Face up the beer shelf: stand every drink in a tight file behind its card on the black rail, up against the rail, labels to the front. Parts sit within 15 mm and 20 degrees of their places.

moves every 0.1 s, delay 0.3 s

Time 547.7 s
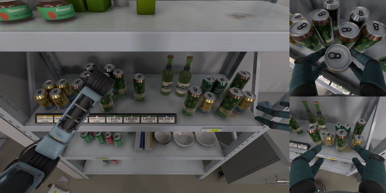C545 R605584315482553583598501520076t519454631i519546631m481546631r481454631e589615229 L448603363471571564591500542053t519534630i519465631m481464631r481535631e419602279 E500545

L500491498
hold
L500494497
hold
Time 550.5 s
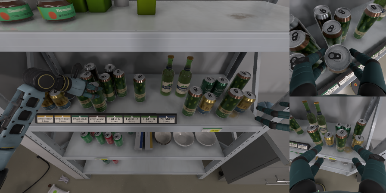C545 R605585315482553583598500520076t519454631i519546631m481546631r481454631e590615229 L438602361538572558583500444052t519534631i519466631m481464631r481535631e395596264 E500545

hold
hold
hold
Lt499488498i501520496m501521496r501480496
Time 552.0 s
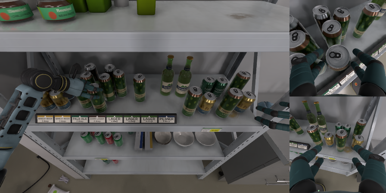C545 R605585315482553583598500520076t519454631i519546631m481546631r481454631e589615229 L437601361540572557582500443070t519543631i519457631m481457631r481543631e394596264 E500545

L504479509510492494500
L508485517509490495500
L511491520507490496500
L510495518505492498500
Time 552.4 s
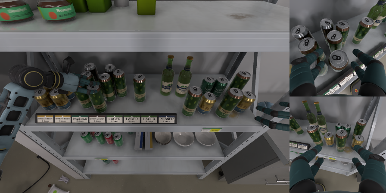C545 R605585315482553583598500520076t519454631i519546631m481546631r481454631e589615229 L436592361541565564584500446070t518543630i519457631m481457631r481543631e393595263 E500545

L507498511503495499500
hold
hold
hold
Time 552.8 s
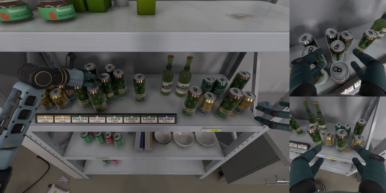C545 R605585315483553583598500520076t519454631i519546631m481546631r481454631e589615229 L439588367537557573589500455070t518543630i519457631m481457631r481543631e396597266 E500545

hold
hold
hold
hold
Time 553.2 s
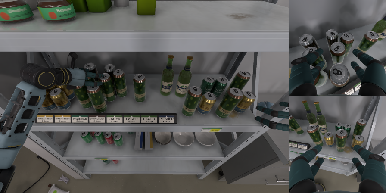C545 R605585315482553583598500520076t519454631i519546631m481546631r481454631e589615229 L440588369535556575590500457070t518543630i519457631m481457631r481543631e397598267 E500545

L500499499
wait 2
L503503505498500501500t500502500i500497500m500497500r500503500
L507508512495500502500
L511514521492500503500
L514520526491500504500
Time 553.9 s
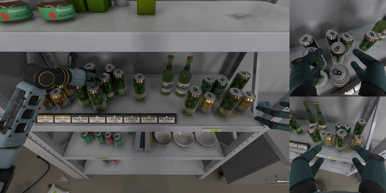C545 R605585315482553583598500520076t519454631i519546631m481546631r481454631e589615229 L440588369535556575590500457070t518543630i519457631m481457631r481543631e397598267 E500545

L514525526491499504500
L512528523492499504500
L509526516494500504500
L505521510496500503500
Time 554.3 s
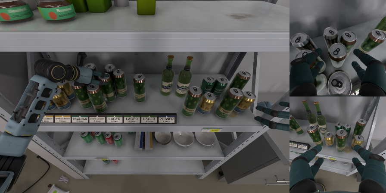C545 R605585315483553583598500520076t519454631i519546631m481546631r481454631e589615230 L443593375534563570590500457074t518545630i519455631m481455631r481545631e402596274 E500545

L502513504
hold
hold
hold
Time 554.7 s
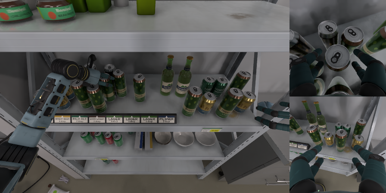C545 R605585315482553583598500520076t519454631i519546631m481546631r481454631e589615229 L446602382530570564590500457075t518545630i519454631m481455631r481545631e407594279 E500545

hold
Lt500487500i500512500m500512500r500487500
hold
Lt500488500i500512500m500512500r500488500
Lt500500501i500505500m500505500r500495500
Lt500496500i500506500m500507500r500494500
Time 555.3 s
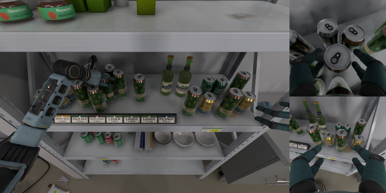C545 R605585315482553583598500520076t519454631i519546631m481546631r481454631e589615229 L447603382530571564590500457071t518543631i519456631m481456631r481544631e408595280 E500545

Lt500488498i500517497m500518497r500483497
Lt500480495i500527493m500528493r500472493
Lt500480495i500529492m500529492r500470492
L500498499t500481496
L500496499499500500500m500529492
L500493499
L500491499499500500500
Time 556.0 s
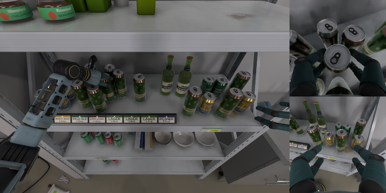C545 R605585315482553583598500520076t519454631i519546631m481546631r481454631e589615229 L447603382530571564590500457052t519534630i519465631m481465631r481535631e408595280 E500545

L499491498499500500500
hold
L499494497
hold
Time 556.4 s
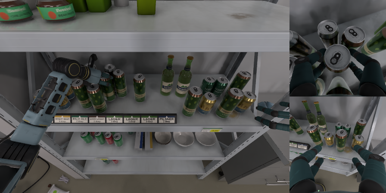C545 R605585315482553583598500520076t519454631i519546631m481546631r481454631e589615229 L447602382530572563590500457052t519533630i519465631m481465631r481534631e409594280 E500545

hold
hold
L500498498
hold
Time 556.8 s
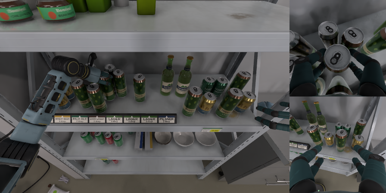C545 R605585315482553583598500520076t519454631i519546631m481546631r481454631e589615229 L447601382530572563590500457052t519533630i519465631m481465631r481534631e408593281 E500545

hold
L500497497
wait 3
L501498495500503500500
L503497491500507500500
L504498488500512500500
L506498486500515500500
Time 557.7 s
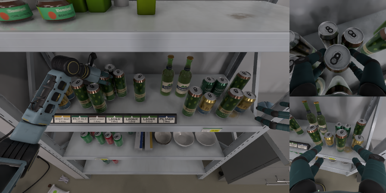C545 R605585315482553583598500520076t519454631i519546631m481546631r481454631e589615229 L447601382530572563590500457052t519533630i519465631m481465631r481534631e408593281 E500545

L508498485500517500500
L510498485500519500500
L512498485500520500500
L513498486500520499500
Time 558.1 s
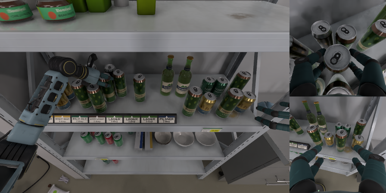C545 R605585315482553583598500520076t519454631i519546631m481546631r481454631e589615229 L449601379538572558584500445052t519533630i519465631m481465631r481534631e407593280 E500545

L514498487500521499500
L515498488500522499500
L515498490501523500500
L515498491500523500500
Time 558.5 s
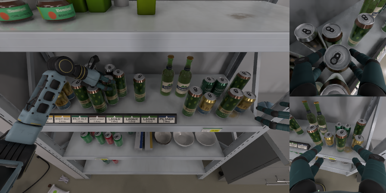C545 R605585315482553583598500520076t519454631i519546631m481546631r481454631e589615229 L453601374550572548569500428052t519533630i519465631m481465631r481534631e407593280 E500545

L515498492500523500500
L515497493500522500500
L517497493501522500500
L518498492500523500500
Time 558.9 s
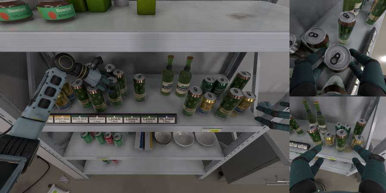C545 R605585315482553583598500520076t519454631i519546631m481546631r481454631e589615229 L458601371561572533547500412052t519533630i519465631m481465631r481534631e409591283 E500545

L520498488500523500500
L520498483500522500500
L516499481500518500500t499483496i501526493m501528493r501473493
L512500481500514500500t499484497i501525494m501527494r501474494
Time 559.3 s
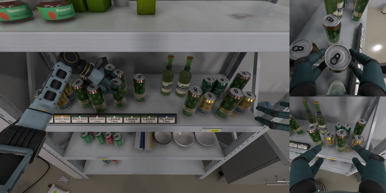C545 R605585315483553583598500520076t519454631i519546631m481546631r481454631e589615229 L465601368568572515522499402051t519533630i519466631m481465631r481534631e413587288 E500545

L506503486t499485497i501524494m501526494r501475494
L503507491500504500500i501524494m501526494r501475494
L500506495i501524495m501526494r501475494
Li501524495m501526494r501475494
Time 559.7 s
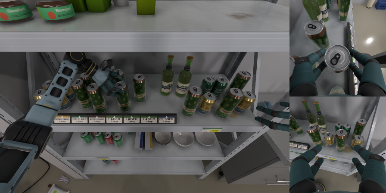C545 R605585315482553583598501520076t519454631i519546631m481546631r481454631e589615229 L470601363569572501502499400051t519533630i519466631m481465631r481534631e417585290 E500545

Li501524494m501526494r501475494
hold
hold
L499502499t500489498i501518496m501520496r501481496
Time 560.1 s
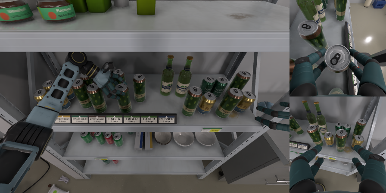C545 R605585315482553583598500520076t519454631i519546631m481546631r481454631e589615229 L471603362569572500500500400051t519533630i519466631m481465631r481534631e417586290 E500545

L499501499t500496499i500506499m500507499r500493499
Lt500501500i500499500m500499500r500501500
L499500498t500503500i500497500m500497500r500503500
Lt500505500i500495500m500495500r500505500
L499498499500500499500t499513500i500489500m500488500r500512500
L497490499500500498500t499514500i500488500m500491500r500510500
L494481499500499496500t500508500i500492500m500495500r500507500
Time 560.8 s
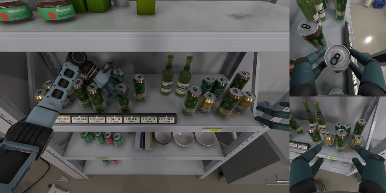C545 R605585315482553583598501520076t519454631i519546631m481546631r481454631e589615229 L471603362569572500500500400055t519535630i519463631m481463631r481536631e417586290 E500545

L491473498500496492500t500501500i500498500
L489469498501491489500i500501500e486502493
L491471497501486488500
L494477496501482489500
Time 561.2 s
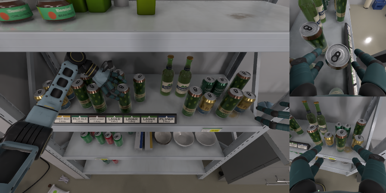C545 R605585315482553583598500520076t519454631i519546631m481546631r481454631e589615229 L470601362570571500500499400079t518548631i519453631m481454631r481546631e417586290 E500545

L499484496501479491500i500501500
L503490496502478493500
L508494497502477495500
L511496497501476497500
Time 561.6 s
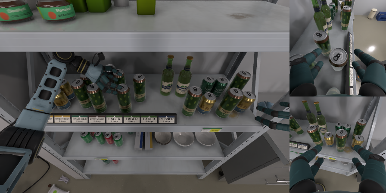C545 R605585315482553583598501520076t519454631i519546631m481546631r481454631e589615229 L468591362578562511514500401077t518546631i519453631m481454631r481546631e412588287 E500545

L514498497500476498500
L515499498500476499500
L516500499500476500500
L516500500501476500500
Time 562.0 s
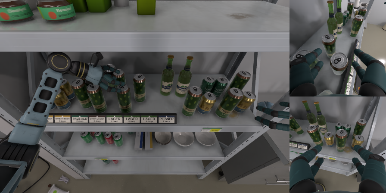C545 R605584315482553583598501520076t519454631i519546631m481546631r481454631e589615229 L470588362575557533540500408076t518546631i519454631m481454631r481546631e409595280 E500545

L517500501501477500500
L518499502501477499500
L518499504500477500500
L519499505500477500500
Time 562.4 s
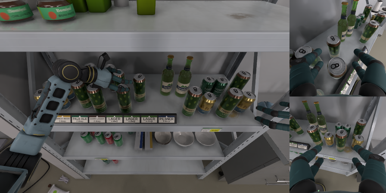C545 R605585315482553583598500520076t519454631i519546631m481546631r481454631e589615229 L474588362565557550562499421076t518546631i519454631m481454631r481546631e409599277 E500545

L519498505500478500500
L518498505501479500500
L515499504501483500500
L511499503501487500500
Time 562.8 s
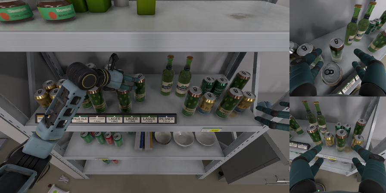C545 R605585315483553583598500520076t519454631i519546631m481546631r481454631e589615229 L481588364547557568583500444076t518546631i519454631m481454631r481546631e415601278 E500545

L506499501500492500500
hold
hold
hold
